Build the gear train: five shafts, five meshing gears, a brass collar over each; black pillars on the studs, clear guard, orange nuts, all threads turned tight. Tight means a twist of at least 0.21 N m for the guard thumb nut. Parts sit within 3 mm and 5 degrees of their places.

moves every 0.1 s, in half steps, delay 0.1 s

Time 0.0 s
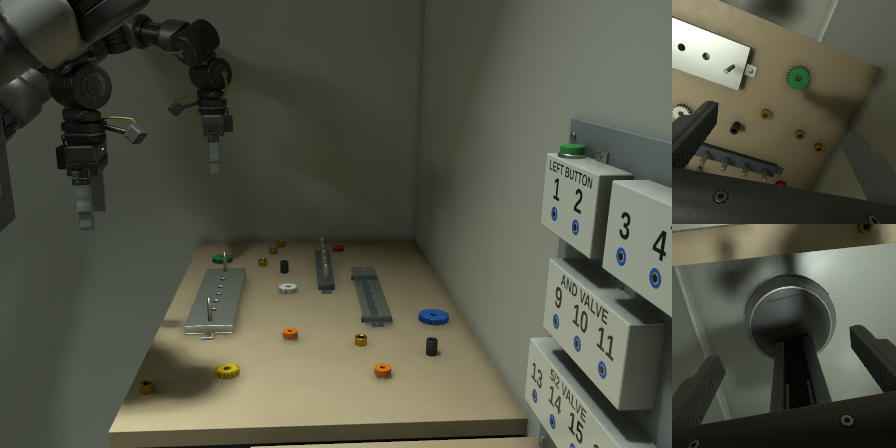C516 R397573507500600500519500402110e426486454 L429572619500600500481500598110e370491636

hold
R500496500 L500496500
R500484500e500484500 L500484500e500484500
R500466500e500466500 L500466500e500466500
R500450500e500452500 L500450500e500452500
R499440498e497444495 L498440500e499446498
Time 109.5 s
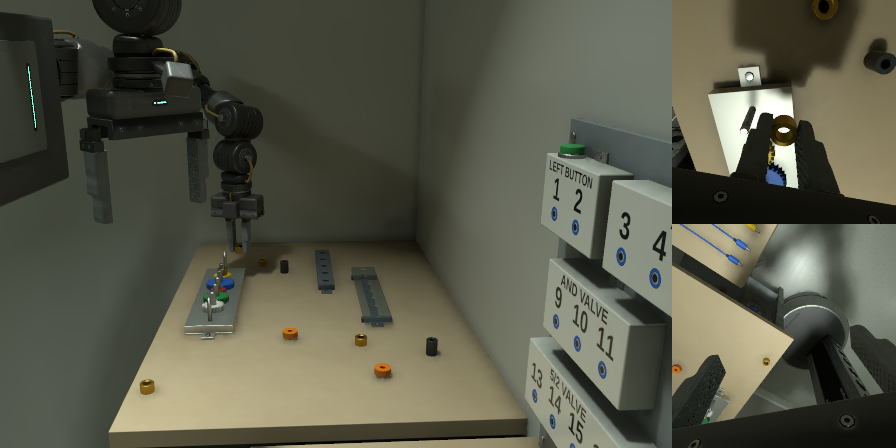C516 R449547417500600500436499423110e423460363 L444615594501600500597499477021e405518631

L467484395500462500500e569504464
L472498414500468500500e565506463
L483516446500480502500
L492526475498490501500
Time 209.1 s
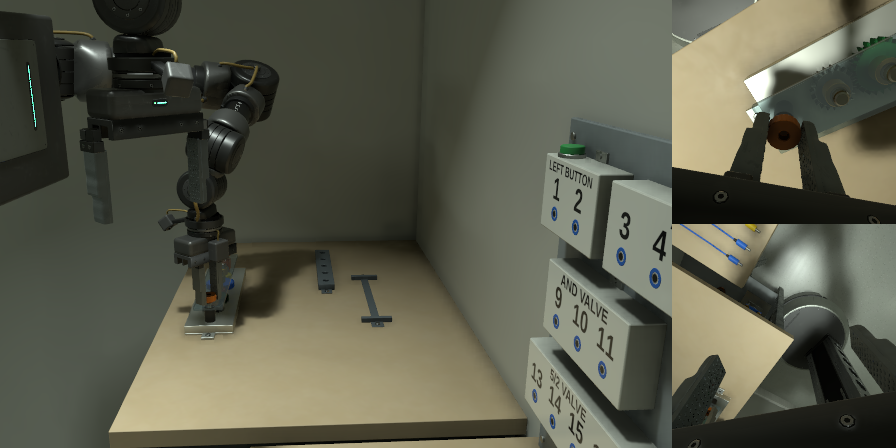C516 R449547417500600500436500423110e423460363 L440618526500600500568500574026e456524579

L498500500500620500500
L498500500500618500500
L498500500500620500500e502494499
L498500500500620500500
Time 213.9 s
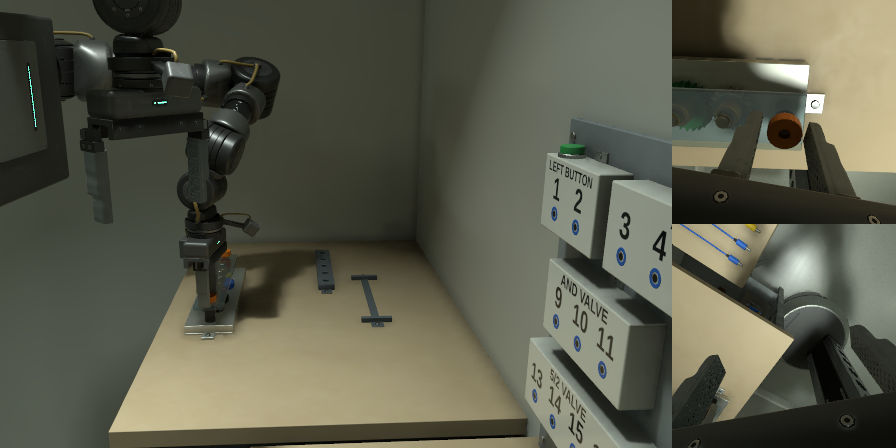C516 R449547417500600500436500423110e423460363 L440618526500600500497500400037e457523578

L500500500500380500500e500498498
L500500500500380500500
L500498498500380500500
L498500500500382500500
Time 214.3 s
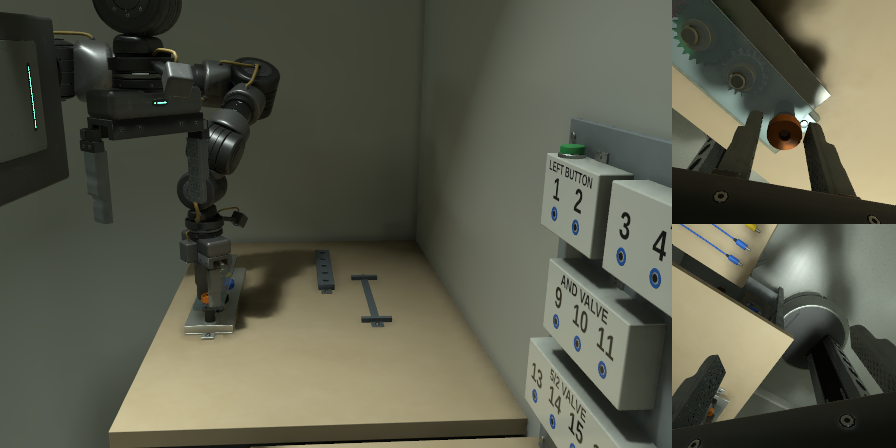C516 R449547417500600500436500423110e423460363 L440618526500600500568500427037e457523579

L498500500500382500500
L500500500500382500500e500500498
L500500500500380500500
L500500500500380500500
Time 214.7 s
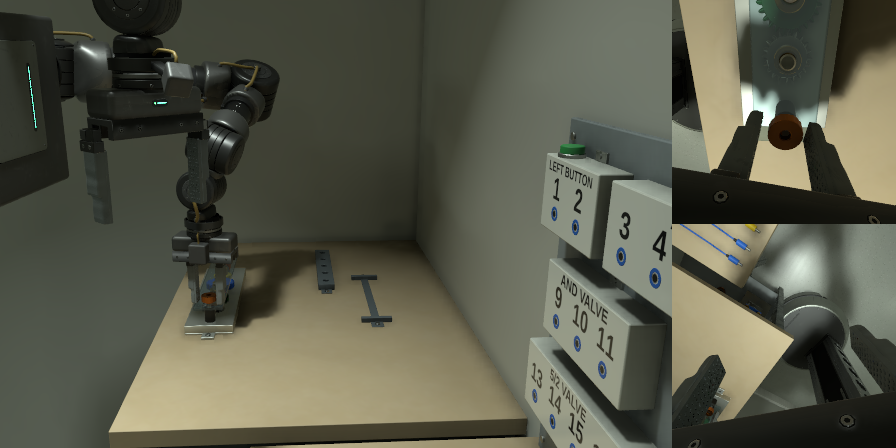C516 R449547417500600500436500423110e423460363 L440618526500600500600500496037e457524579

L500500500500380500500
L500500500500380500500e502496500
L500500502500382502500
L500500500500390500500
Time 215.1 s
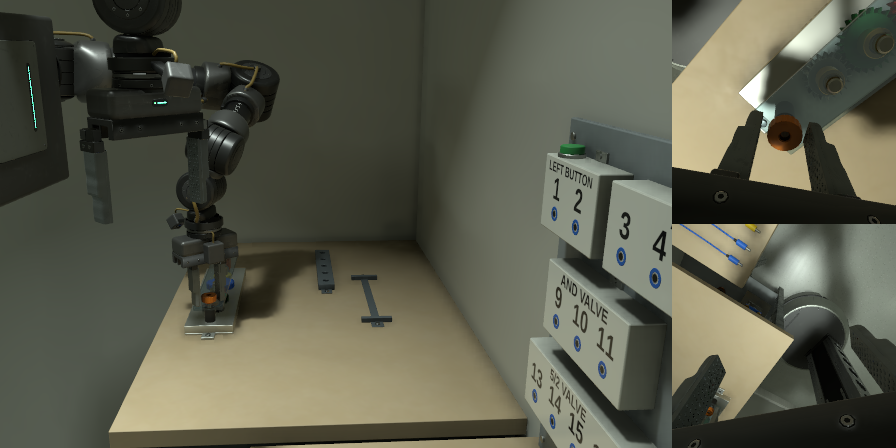C516 R449547417500600500436500423110e423460363 L440618526500600500574500568037e457525579

L500500500500424500500
hold
hold
L500500500500500500463
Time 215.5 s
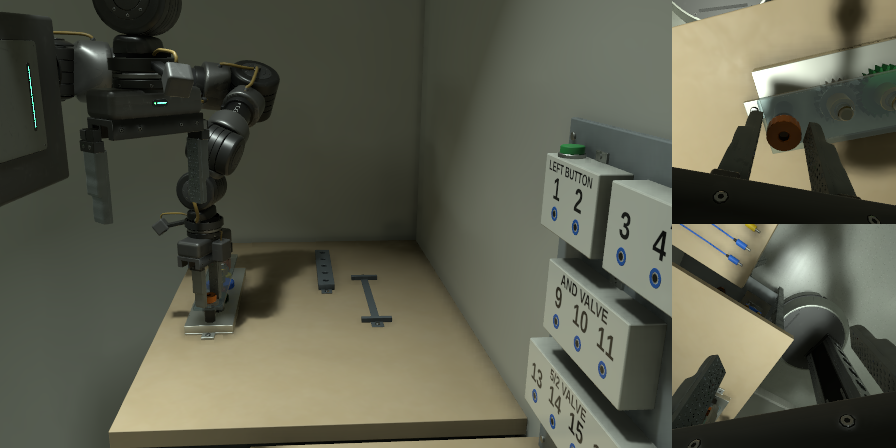C516 R449547417500600500436500423110e423460363 L440618526500600500538500592037e457525579

hold
hold
hold
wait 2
L500498500500544500500
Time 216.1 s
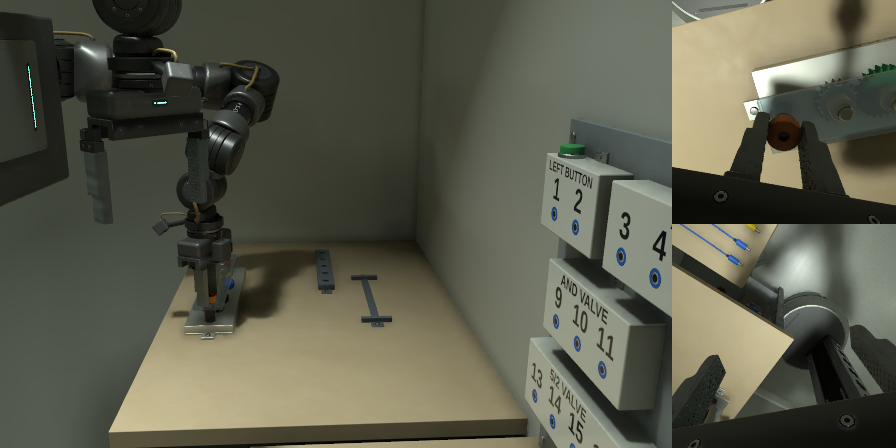C516 R449547417500600500436500423110e423460363 L440618526500600500538500592026e457525579

L500500500500588500500
L500500500500616500500e500496498
L498500500500618500500
L498500500500618500500
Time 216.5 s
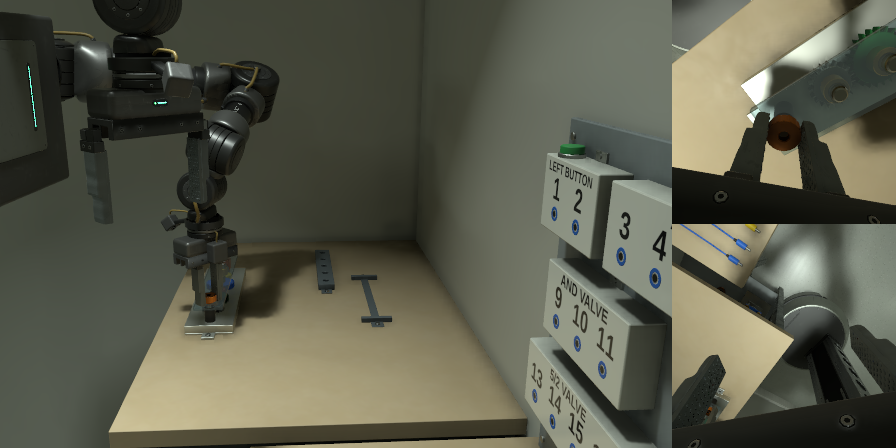C516 R449547417500600500436500423110e423460363 L440618527500600500575500567026e456525579

L498500500500618500500
L498500500500620500500e501496494
L498500500500620500500
L498500500500620500500
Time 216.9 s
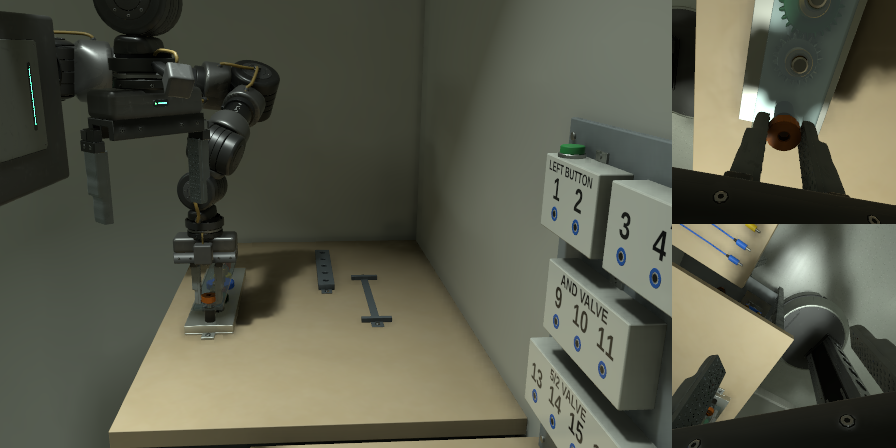C516 R449547417500600500436499423110e423460363 L440618527500600500600500495026e457524579

L498500500500618500500
L498500500500620500500e501496494
L498500500500620500500
L498500500500620500500
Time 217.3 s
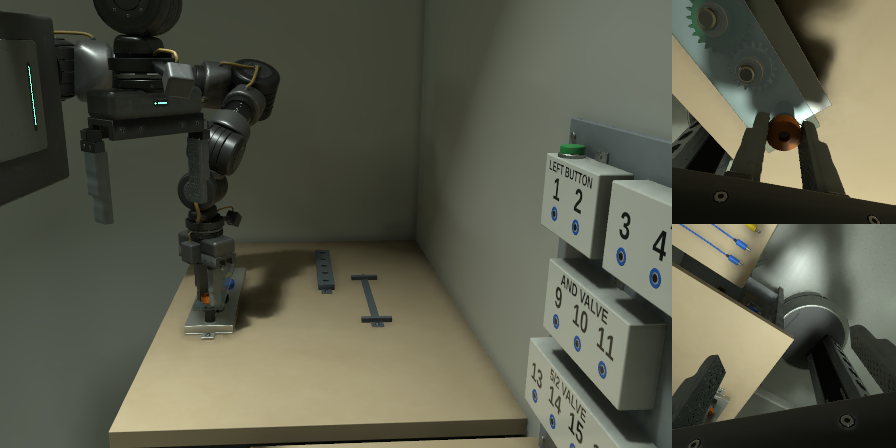C516 R449547417500600500436499423110e423460363 L440618526500600500568500426026e457524579

L498500500500620500500
L498500500500618500500
L498500500500620500500e503494497
L498500500500618500500
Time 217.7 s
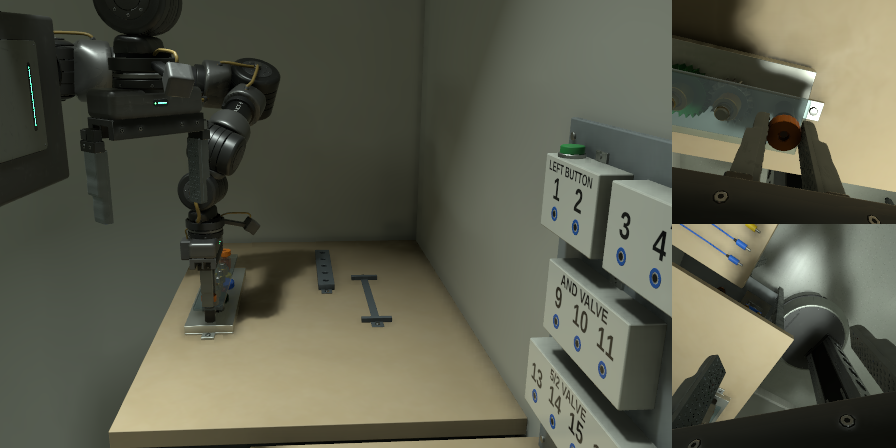C516 R449547417500600500436499423110e423460363 L440618526500600500496500400026e457523579

L498500501500620500500
L498500501500620500500
L498500501500620500500e502494500
L498500501500620500500
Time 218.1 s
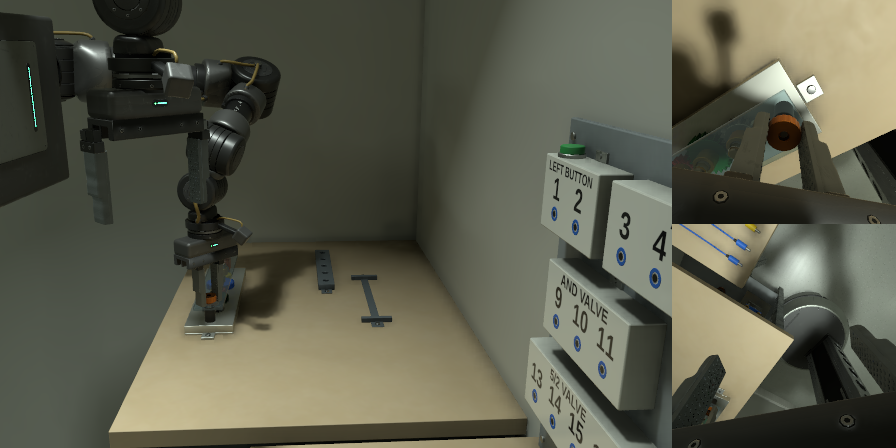C516 R449547417500600500436500423110e423460363 L440618526500600500427500432026e457523578

L498500501500620500500
L498500501500618500500
L498500501500618500500
L498500501500620500500e500496498
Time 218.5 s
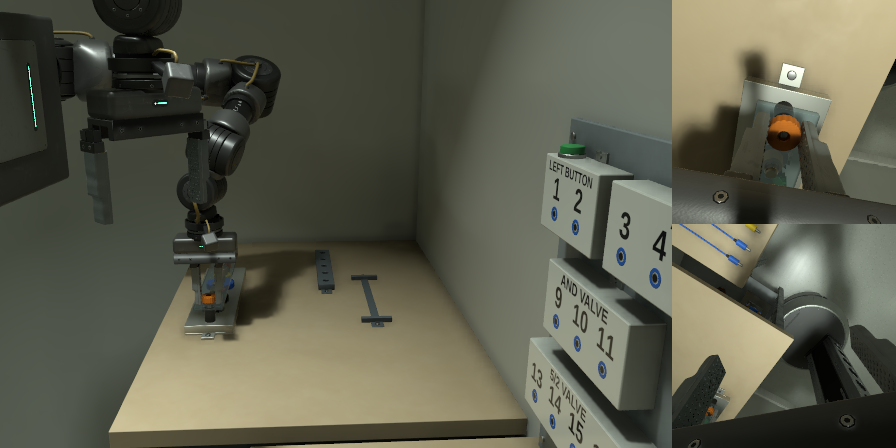C516 R449547417500600500436500423110e423460363 L440619526500600500400500503026e457522578

L498500501500620500500
L498500501500618500500
L500500502500618500500
L500500502500618500500e501492496
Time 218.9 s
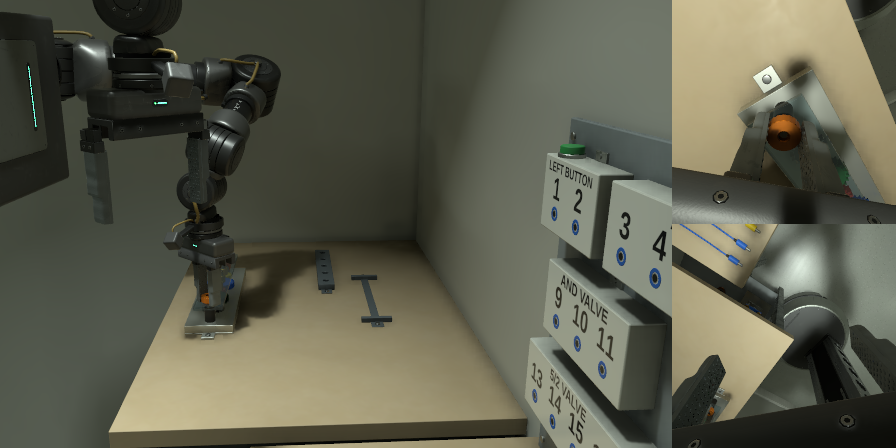C516 R449547417500600500436500423110e423460363 L440619526500600500432500573026e457522578

L500500500500612500511
L500500500500576500500
L500500500500534500500
hold
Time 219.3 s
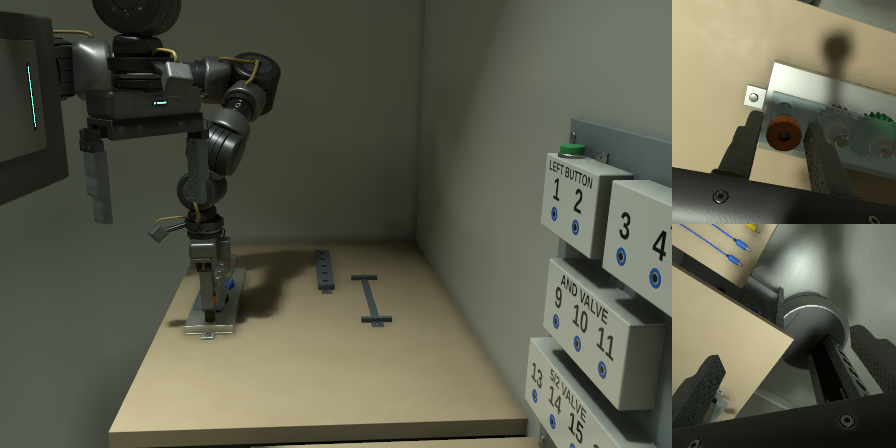C516 R449547417500600500436500423110e423460363 L440619526500600500494500600037e458521577

L500500500500494500500
L500500500500458500500
L500500500500418500500
L500500500500392500500
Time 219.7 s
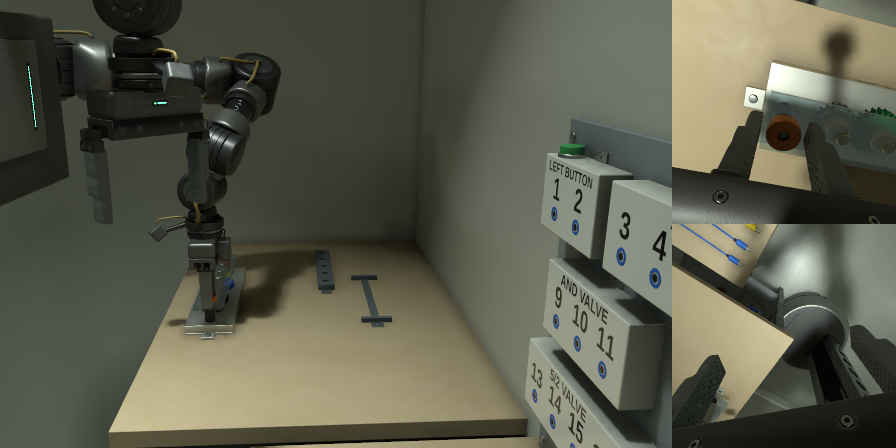C516 R449547417500600500436500423110e423460363 L440619526500600500489500599037e458521578

L500500500500386500500
L500500500500386500500e500500498
L498500500500386500500
L498500500500386500500
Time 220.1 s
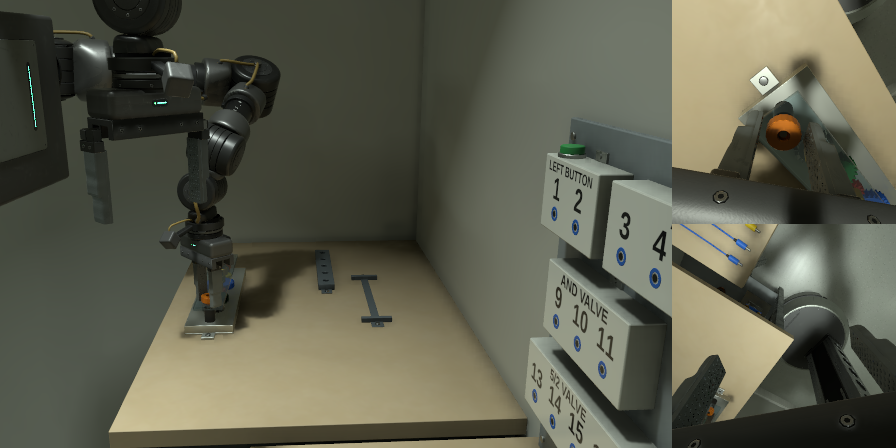C516 R449547417500600500436499423110e423460363 L440619527500600500426500568037e457522578

L498500500500386500500
L500500500500384500500
L500498500500386500500e500498498
L500498500500384500500
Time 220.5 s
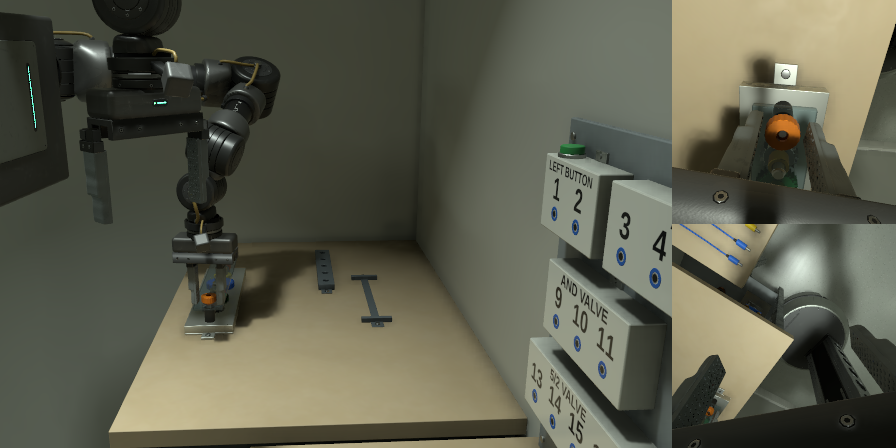C516 R449547417500600500436500423110e423460363 L440619526500600500400500500037e457523578

L500500500500386500500
L500500500500386500500
L500500500500386500500e500500502
L500500500500386500500
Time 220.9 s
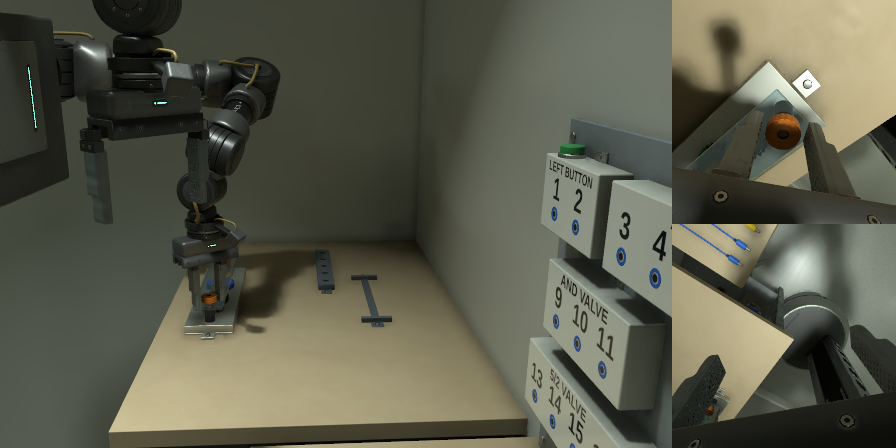C516 R449547417500600500436500423110e423460363 L440619526500600500427500431037e457523578

L500500500500384500500
L500500500500386500500
L500500500500386500500e500500498
L500500500500386500500
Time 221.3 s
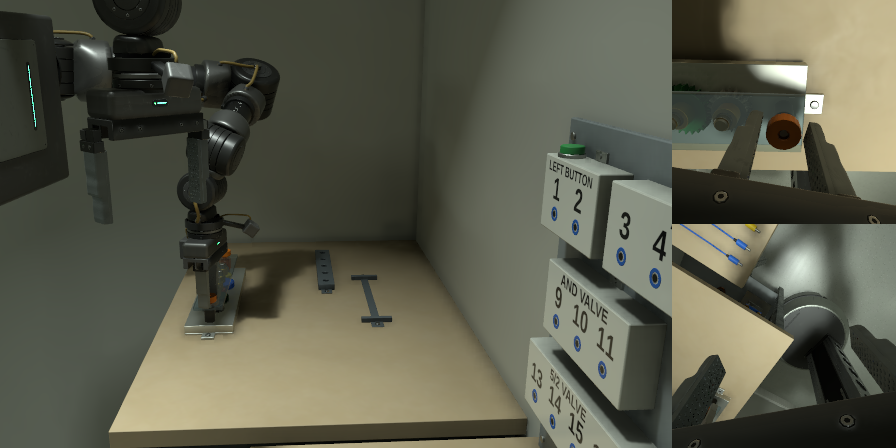C516 R449547417500600500436500423110e423460363 L440619526500600500494500400037e457524579

L500500500500392500500
L498500501500428500500
L498500501500466500500
L500500500
